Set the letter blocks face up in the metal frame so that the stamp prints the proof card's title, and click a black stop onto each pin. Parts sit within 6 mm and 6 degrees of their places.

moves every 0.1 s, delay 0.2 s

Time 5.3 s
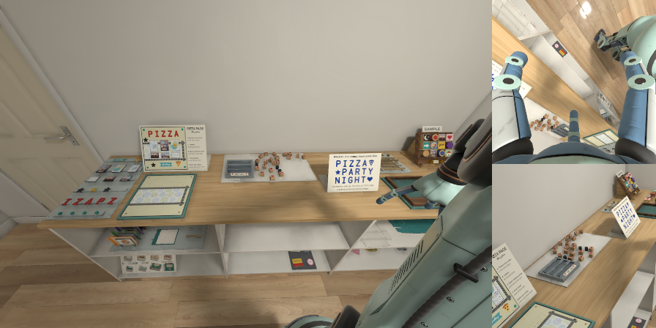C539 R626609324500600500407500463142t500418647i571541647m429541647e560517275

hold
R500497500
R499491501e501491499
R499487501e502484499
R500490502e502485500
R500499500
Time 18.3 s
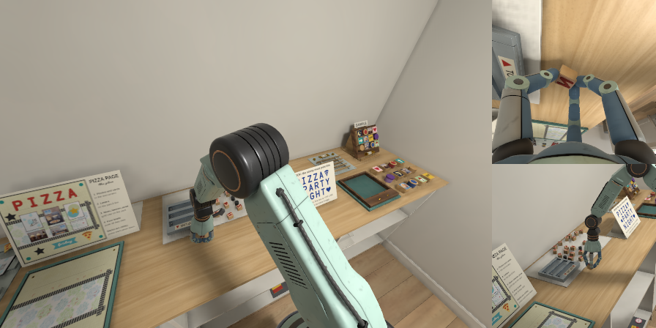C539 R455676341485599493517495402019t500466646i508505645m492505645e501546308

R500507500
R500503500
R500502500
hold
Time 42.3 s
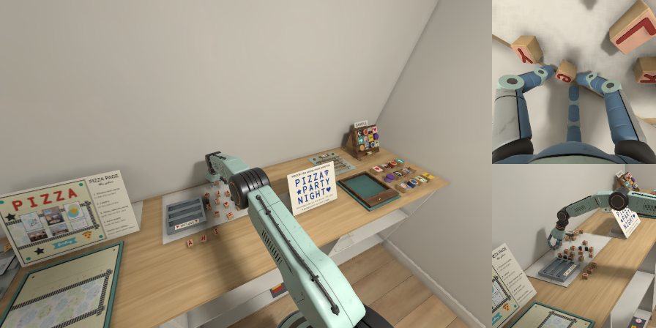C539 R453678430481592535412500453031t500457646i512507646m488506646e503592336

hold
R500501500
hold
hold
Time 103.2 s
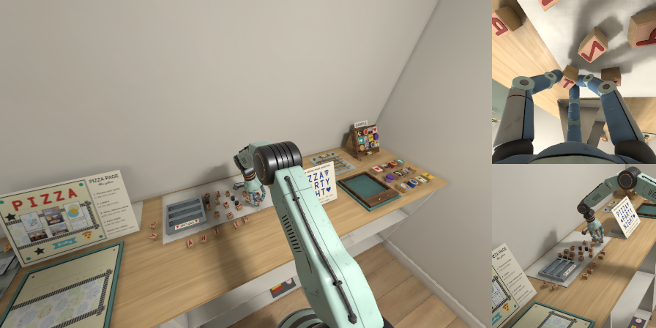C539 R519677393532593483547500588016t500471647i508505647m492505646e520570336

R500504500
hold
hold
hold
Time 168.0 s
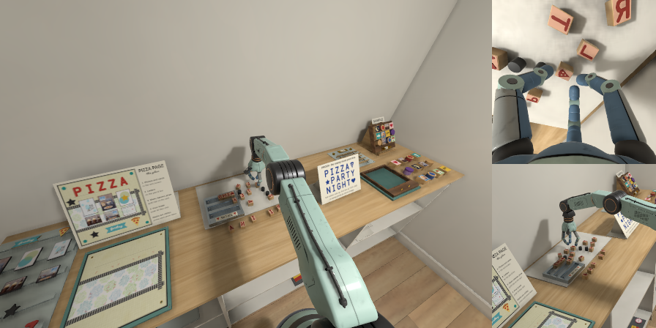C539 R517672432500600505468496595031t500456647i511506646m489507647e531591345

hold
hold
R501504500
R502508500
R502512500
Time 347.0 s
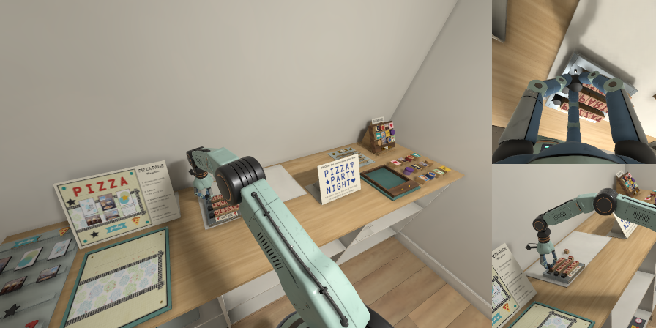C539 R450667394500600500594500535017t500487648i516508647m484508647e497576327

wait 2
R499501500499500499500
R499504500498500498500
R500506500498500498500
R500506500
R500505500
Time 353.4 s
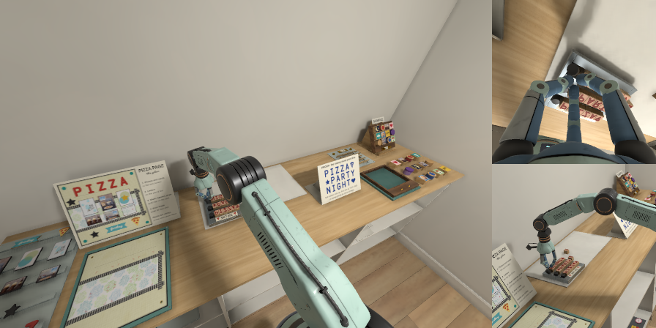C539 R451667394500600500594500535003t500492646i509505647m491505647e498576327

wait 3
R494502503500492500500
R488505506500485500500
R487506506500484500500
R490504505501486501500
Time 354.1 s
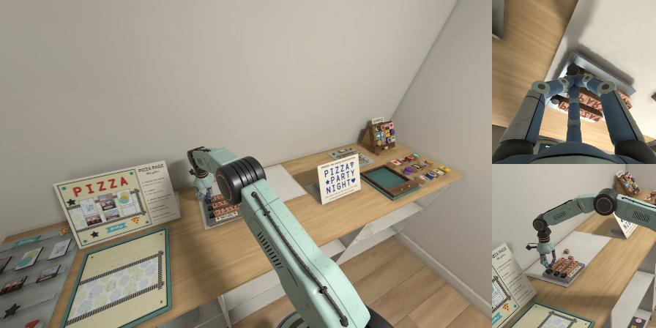C539 R449668395500600500591500542001t500492647i508504647m492505647e496580328

R495504503501492501500
R498505501
R499505500
R500504500
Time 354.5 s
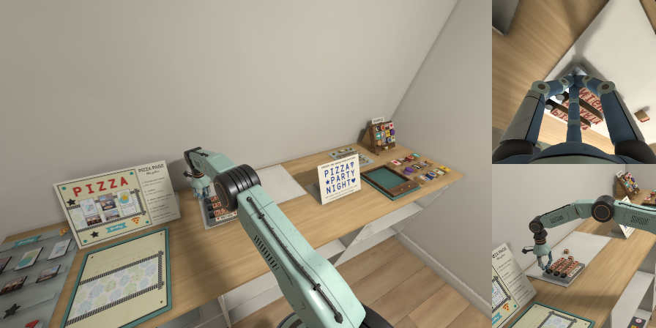C539 R446670397500600500583500556001t500492647i508504647m492505647e495585329

hold
hold
hold
hold
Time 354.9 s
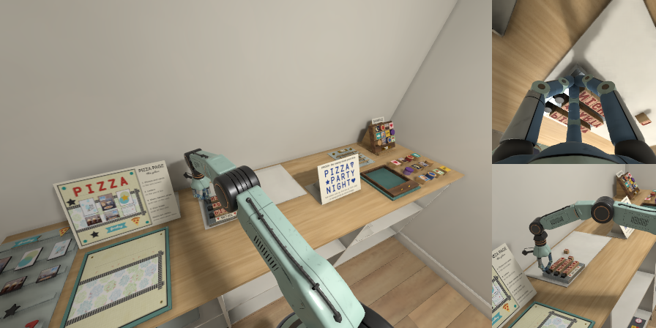C539 R446671397500600500583500556001t500492647i508504647m492505647e495585329

R500501500
hold
R501502499
hold
R500500500
Rm501499500
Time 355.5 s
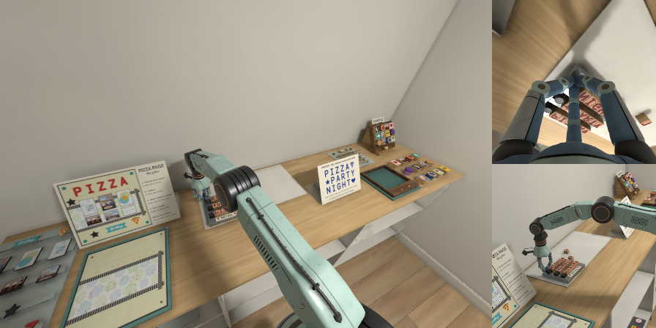C539 R446672397499600500583500556001t500492647i508504647m493504647e495584329

Rm501499500
hold
hold
hold
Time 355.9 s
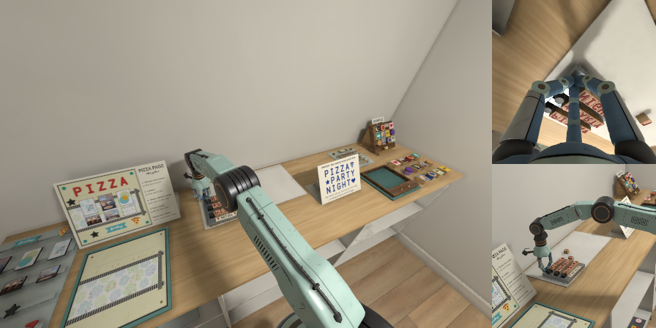C539 R446672397500600500583500556001t500492647i508504647m493504647e495585329

R501500500
R503499499499500499500
R503499498
R503500499500500500500
R503500499i499500500m500500499
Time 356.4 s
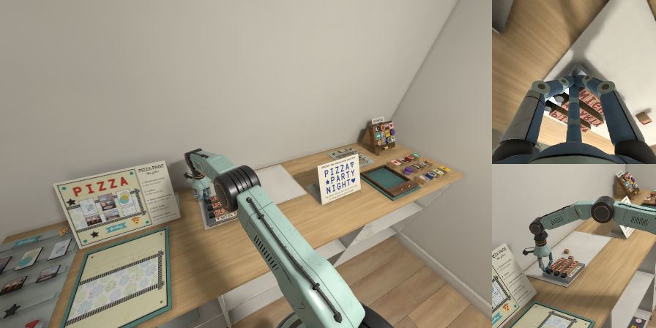C539 R447671396500600500583500556001t500492647i508504647m493504647e495584329

R503500499
R502500498m499500499
R502500498
R503499499m500500501
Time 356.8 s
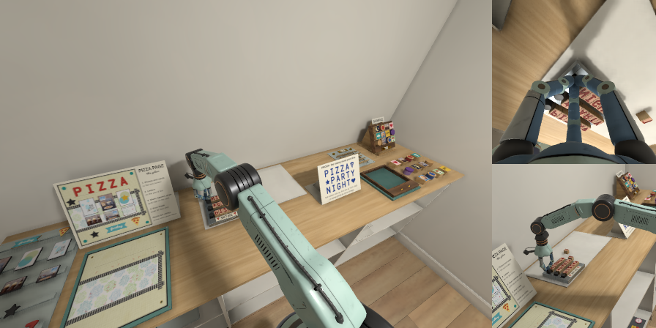C539 R448671396500600500583500556001t500492647i508505647m493504646e496582328

R503499499
R503500499m500499502
R502501499
R503501499
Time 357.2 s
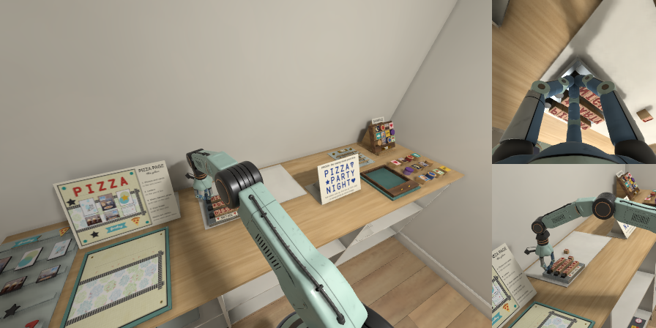C539 R449671395500600500583500556001t500492647i508505647m493504647e496580328

R503501498
R503502498m499499500
R502502499m499499499
R502501499m499499498
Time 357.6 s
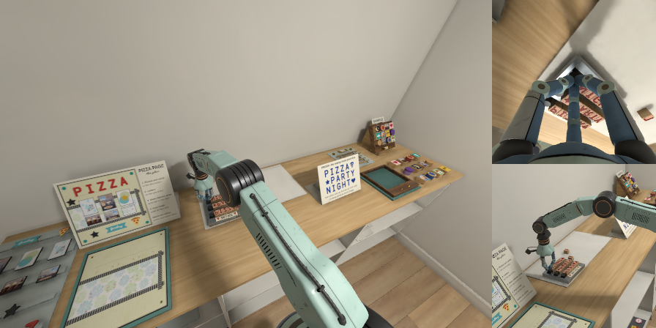C539 R450671395500600500583500556001t500491647i508505647m493504647e497578328

R502501499m498500497
Rm499500498
Rm501500500
hold
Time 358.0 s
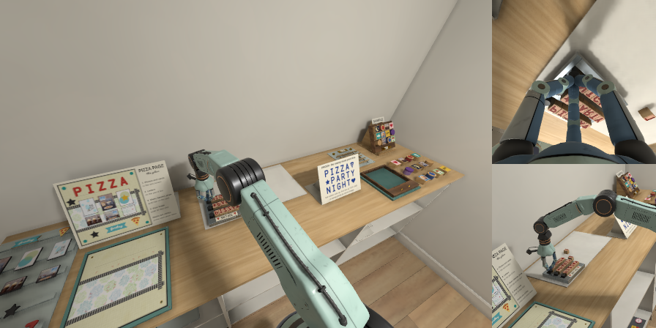C539 R451671394500600500583500556002t500492647i508505647m492504645e497577328

Rm501500502
hold
R500498500m502499501
R500496500500497500500
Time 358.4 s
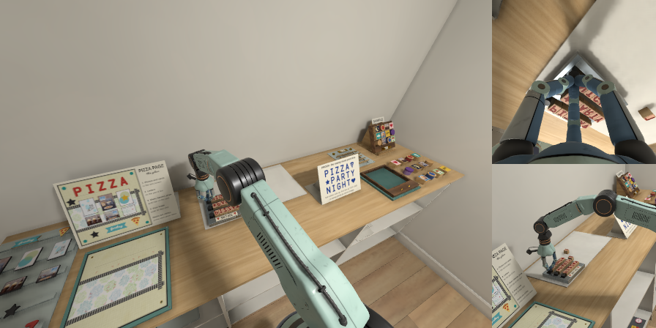C539 R451671395500600500583500556001t500492647i508505647m492504646e497577328

R501496499500484500500
R503499497500470500500m501500499
R505500497500460500500m500500499
R505499497500455500500
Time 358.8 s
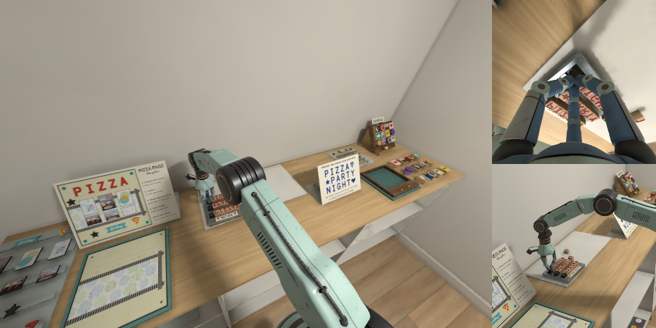C539 R452670394500600500568500573001t500491647i508505647m493504648e498576327

R505500497500459500500
R504500497500465500500
R503501499500477500500
R501502500500488500500
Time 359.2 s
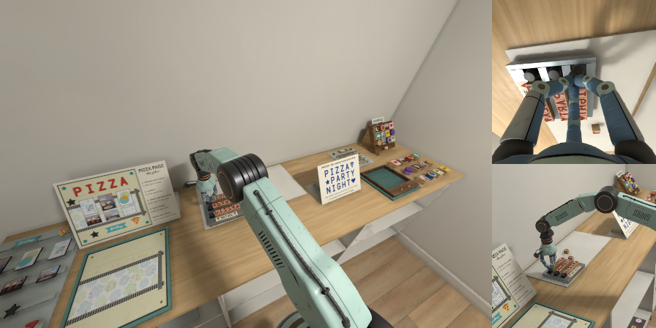C539 R454670393500600500514500599001t500492647i508505647m492505647e499573327

R500503500500495500500
R499502500
R499502500i500499500
R499502500i500499500
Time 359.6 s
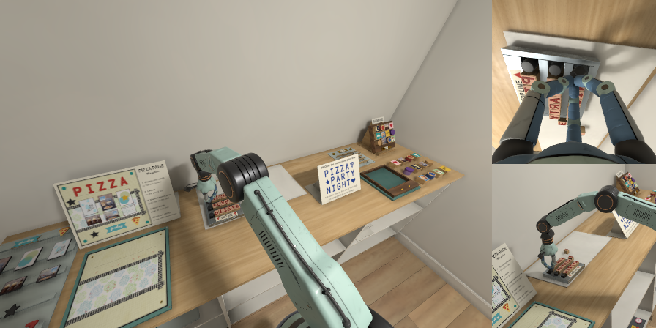C539 R454671393500600500503500600001t500492647i507504647m492504647e499573327

hold
R500502500i501499500
Ri502499500
hold
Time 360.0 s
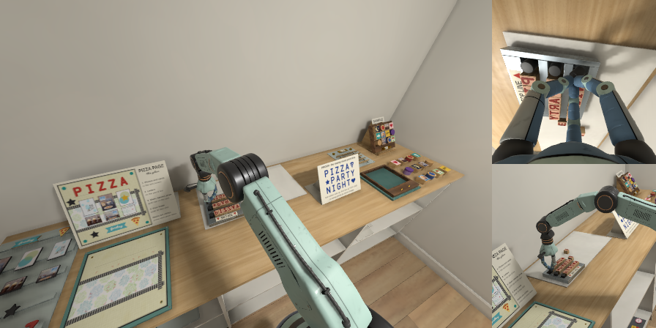C539 R454671393500600500503500600001t500491647i506504646m492504647e498573327

Ri503500501
hold
Ri503501502
R499499500i503501503
R499498500500502500500i503502503
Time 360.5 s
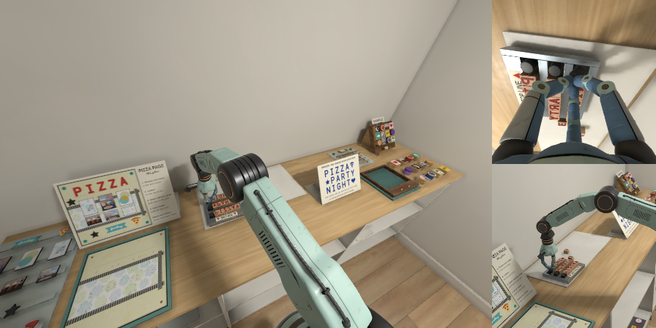C539 R454671393500600500503500600001t500491647i507504646m492504647e499573327

R501499497500512500500
R503500493500523500500i501501501
R503502491499526500500i500500499
R503503492499522500500
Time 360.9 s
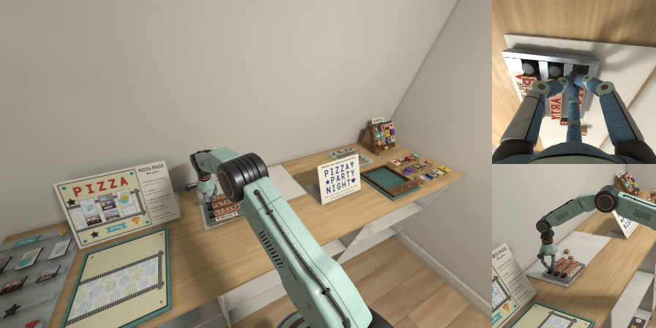C539 R454670392500600500515500599002t500492647i508505648m492505647e499571326

R501503496500513500500i499499499
R499502500i499499499
R499503501500501500500
hold
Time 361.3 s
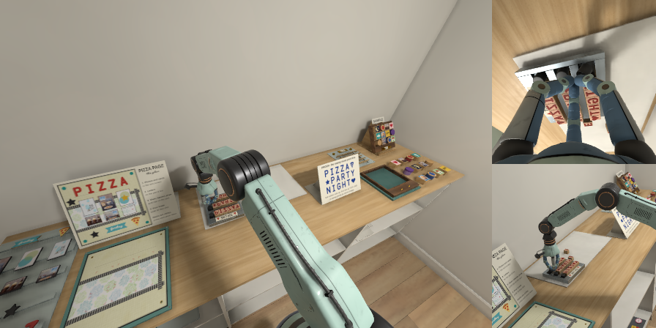C539 R455671389500600500540500592002t500492647i508505647m492505647e499570326

R500501501
R499501501
R499501501
Ri499500500
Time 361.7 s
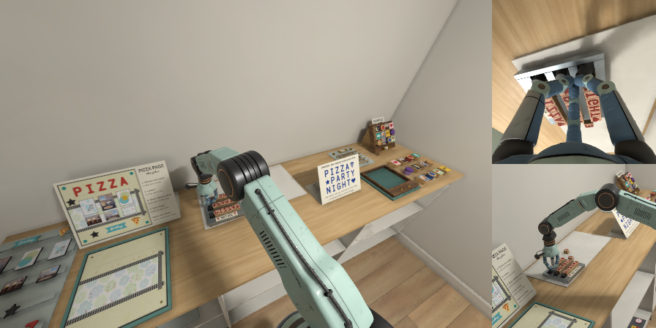C539 R455672390500600500541500591002t500492647i508504647m492505647e499571326

hold
Ri498499500
hold
hold
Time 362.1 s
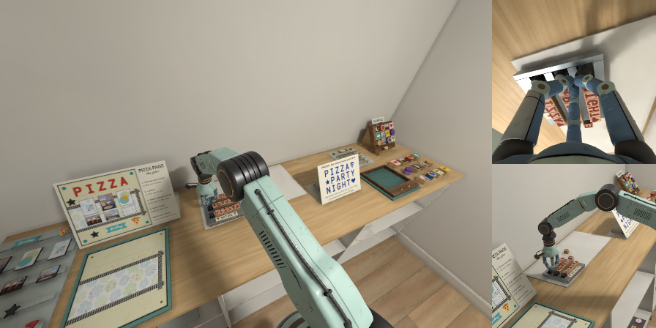C539 R455672390500600500541500591001t500492647i507504647m492505647e499571326

Ri500500499
hold
R500500501
R499499502
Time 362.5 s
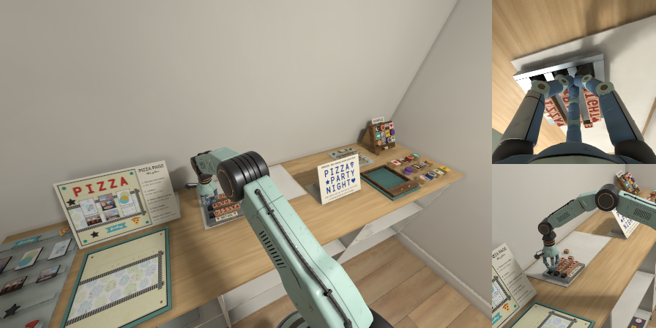C539 R455672390500600500541500591001t500492647i507504647m492504647e499571326

R498499502
R498499502
R498499503i499500501
R498500503
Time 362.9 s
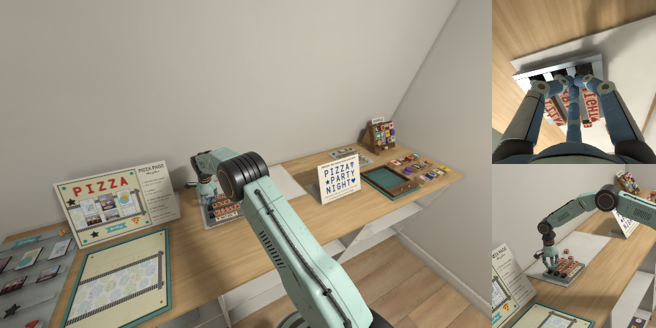C539 R454672390500600500541500591001t500492647i507504646m492505647e499572326

R498500502
R498500502
R498500503i501501501
R498500503i502501500
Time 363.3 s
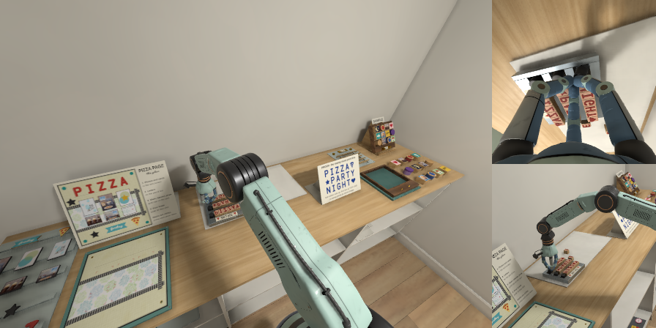C539 R453671391500600500541500591001t500491647i506504647m492504647e498573327

R498501503i503502500
R498501503i503502500
R498501503
R498502503
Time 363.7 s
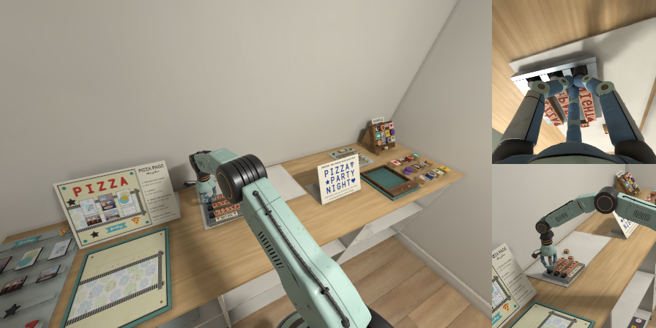C539 R453671392500600500541500591001t500491647i507504646m492504647e498574327

Ri502501502
R499502502i501501503
R498503503i500501503
hold
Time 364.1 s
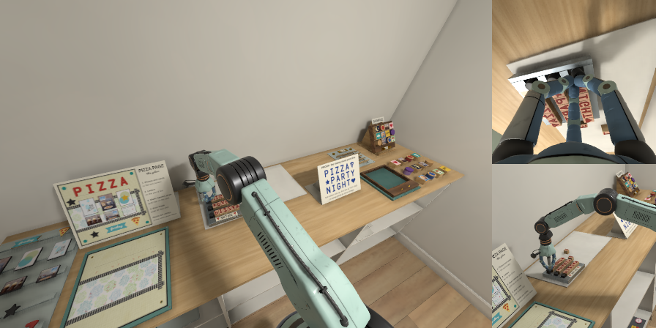C539 R452671394500600500541500591002t500491647i508504646m492505647e497576328

R499504501i499500502
Ri500501501
Ri500501500
Ri501502498
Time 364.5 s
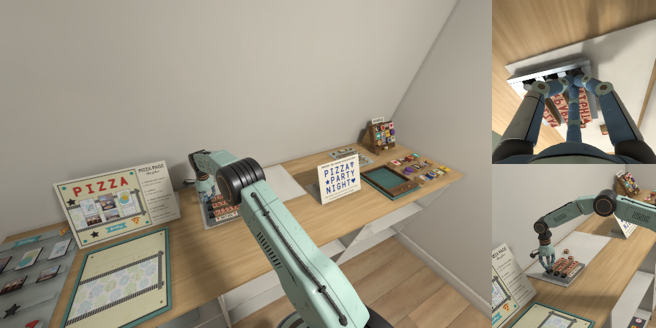C539 R451671395500600500541500591001t500491647i506504648m492504647e497577328

Ri503503499
Ri503503498
Ri502502499
R501502500i501500501
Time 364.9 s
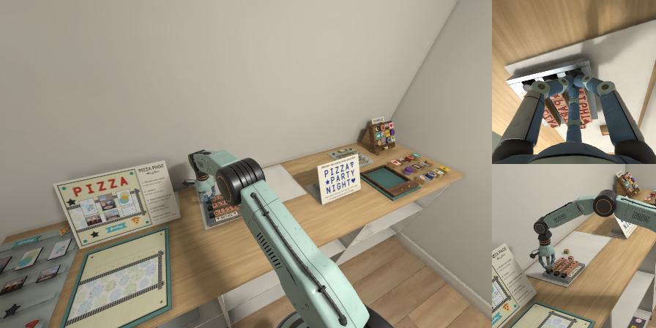C539 R451672394500600500541500591002t500491647i508505646m492505647e497578328

R502501499i499499503
R502500498i494496501
R502502497i492495500
R502503498i493496500
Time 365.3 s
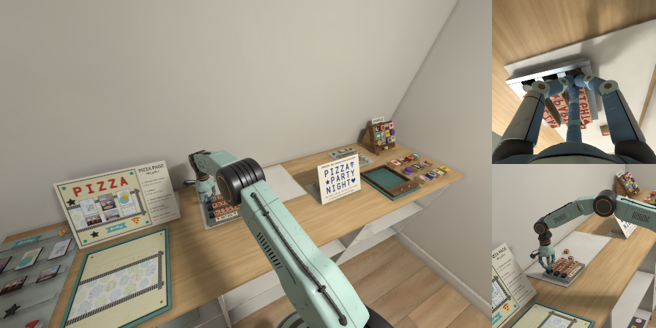C539 R452672394500600500541500591002t500492647i508504646m492505647e497577328

R502502498i496499500
R502503498i500501500
Ri502502499
R501503499i504504499
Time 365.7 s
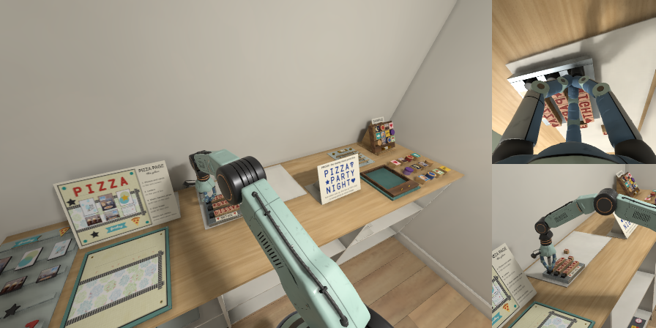C539 R452672393500600500541500591000t500490648i504501647m491504648e498575328

R501502499i507506500
Ri507507500
Ri506507502
Ri504505504
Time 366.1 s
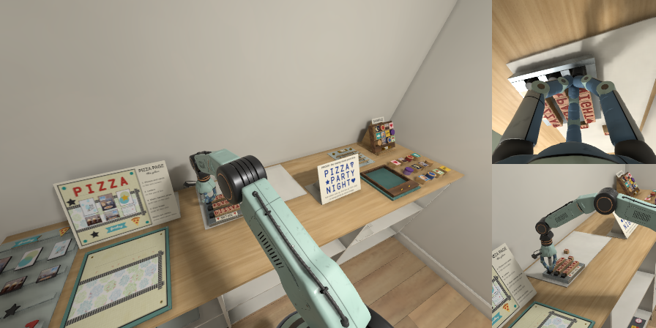C539 R453672393500600500541500591002t500491647i507504645m492505647e498575327

R500501500i499500503
R500502500i493495501
Ri492493500
Ri493494499
